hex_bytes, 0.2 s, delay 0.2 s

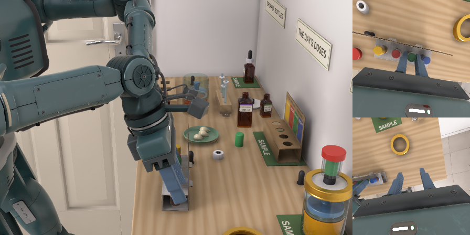R 1 425 647, 34 94 0, 0 0 -100, 44. L -4 506 868, 34 94 -1, -1 -1 -100, 20. Base. Camera 589, 0 42 91, 100 0 0

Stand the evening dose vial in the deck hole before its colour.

8008008008008008009987FC7FD80C800800800DD4800800800
